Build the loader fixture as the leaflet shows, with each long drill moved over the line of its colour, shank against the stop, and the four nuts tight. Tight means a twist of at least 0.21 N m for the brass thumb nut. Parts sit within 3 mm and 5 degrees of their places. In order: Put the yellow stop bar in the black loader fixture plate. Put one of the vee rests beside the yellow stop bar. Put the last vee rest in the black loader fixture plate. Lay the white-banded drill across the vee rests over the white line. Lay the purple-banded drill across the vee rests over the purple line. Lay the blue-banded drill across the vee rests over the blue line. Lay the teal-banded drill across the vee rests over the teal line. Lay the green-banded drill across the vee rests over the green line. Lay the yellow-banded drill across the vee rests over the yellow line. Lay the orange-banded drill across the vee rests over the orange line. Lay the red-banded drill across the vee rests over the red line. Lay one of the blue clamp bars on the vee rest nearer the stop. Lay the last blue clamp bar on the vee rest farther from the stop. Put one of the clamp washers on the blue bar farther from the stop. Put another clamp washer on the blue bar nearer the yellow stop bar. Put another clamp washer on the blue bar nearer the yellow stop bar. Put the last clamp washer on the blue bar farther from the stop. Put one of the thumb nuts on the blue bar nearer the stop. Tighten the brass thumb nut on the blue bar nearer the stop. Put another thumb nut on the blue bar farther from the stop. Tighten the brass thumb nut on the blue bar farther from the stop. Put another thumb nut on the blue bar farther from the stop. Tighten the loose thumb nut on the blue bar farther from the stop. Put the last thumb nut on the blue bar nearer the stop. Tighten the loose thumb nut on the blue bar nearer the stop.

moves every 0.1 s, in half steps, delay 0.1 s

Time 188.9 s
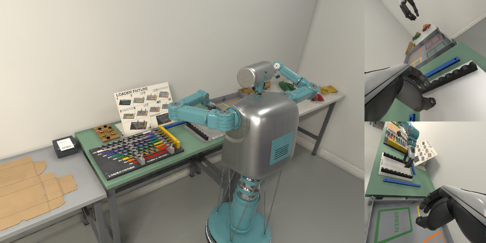C530 R651682701500600500402500518019t515530625i524563625m507564626e722659653 L562718659503600502437503422033t515477624i524429625m507429625e498671581

L572532578500530503500e583520584
L566538567500526503500
L557536559500522503500
L543530547498516501500
L530522535500512500500
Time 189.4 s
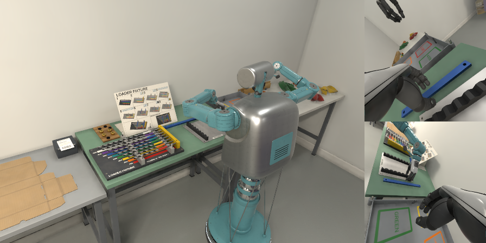C530 R651682701500600500402500518019t515530625i524563625m507564626e722659653 L579726677500600500421500439034t515477624i524429625m507429625e519675602

L518514521501508502500
L508506509
hold
hold
hold
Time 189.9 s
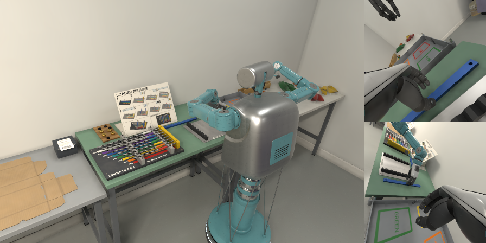C530 R650682701500600500402499518019t515530625i524563625m507564626e722659653 L583729681500600500418500443034t515477624i524429625m507429625e527677607

hold
hold
L498502501
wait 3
L502518499
L500534497
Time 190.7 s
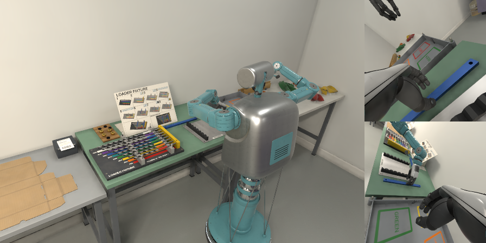C530 R651682701499600500402499518019t515530625i524563625m507564626e722659653 L582729681500600500418500443034t515477624i524429625m507429625e527677607

L499538498
L498530501
L500518500
hold
hold
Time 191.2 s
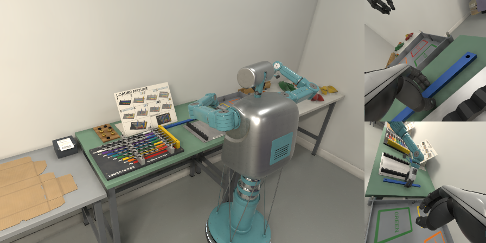C530 R651682701499600500402499518019t515530625i524563625m507564626e722659653 L582737681500600500418500443034t515477624i524429625m507429625e529682606

Lt500497500i500503500m500503500
Lt500495500i500505500m500505500
Lt500495500i500505500m500505500
Lt500495500i500505500m500505500
Lt500496500i500505500m500505500
Lt500496500i500505500m500505500
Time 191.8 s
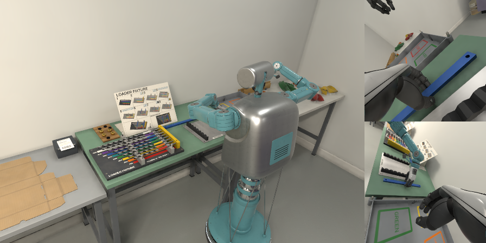C530 R651682701499600500402499518019t515530625i524563625m507564626e722659653 L582736680500600500418500443023t515472624i524434625m507434625e529682606

Lt500496500i500500499m500503500
Lt500495499i500503499m500502499
Lt501488496i499506498m499505497
Lt502483494i499509498m499508496
hold
Li499509498m500508497
